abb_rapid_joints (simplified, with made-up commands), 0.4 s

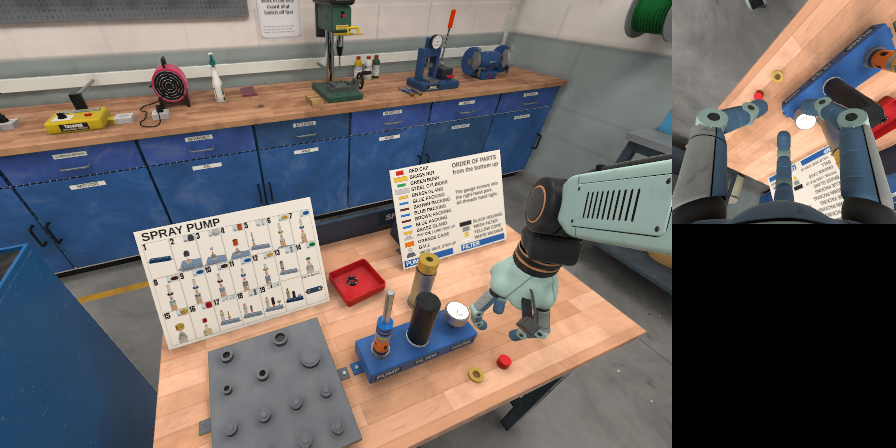R joints 11 2 112 3 55 -51, 383 -71 197, 1 0 -100, 78 62 1, 44, tips 0 -30 146, 26 15 146, -26 15 147. Torso joints 200. Base. Camera 62 213 669, 78 2 -62, 3 -100 0
MoveAbsJ [10.8,2.1,111.9,2.6,55.3,-50.5], v10, fine, tool0;
g_MoveTo 43.6;
Set_thumb [0.0,-29.7,146.5];
Set_index [26.0,14.8,146.4];
Set_middle [-25.8,14.8,146.7];
Set_torso [200.0];
Set_base [0.0,0.0,0.0];

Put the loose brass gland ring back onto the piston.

MoveAbsJ [12.3,11.6,118.0,3.6,40.0,-39.1], v300, fine, tool0;
g_MoveTo 44.3;
Set_thumb [0.0,-30.3,146.8];
Set_index [26.3,14.9,147.1];
Set_middle [-26.0,15.0,146.8];
Set_base [0.0,-0.2,0.0];
